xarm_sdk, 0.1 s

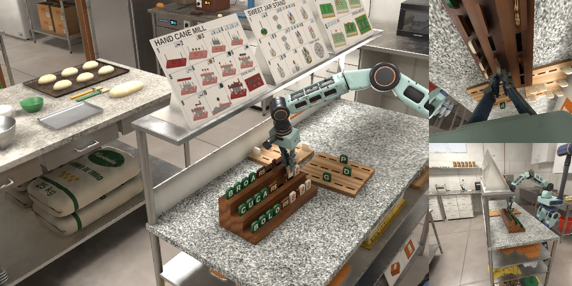R 624 137 137, -2 -30 -95, 100 -4 0, 8. Base. Camera -133 1433 1046, 58 -66 -48, -76 -64 -4
arm.set_servo_cartesian([624.3, 136.6, 137.3, -179.9, 17.6, 87.5])
arm.set_gripper_position(47)
base.move(0.0, 0.0, 0.0)

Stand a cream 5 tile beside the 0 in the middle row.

arm.set_servo_cartesian([624.2, 136.6, 136.3, -179.9, 17.6, 87.6])
arm.set_gripper_position(0)
base.move(0.0, 0.2, 0.0)
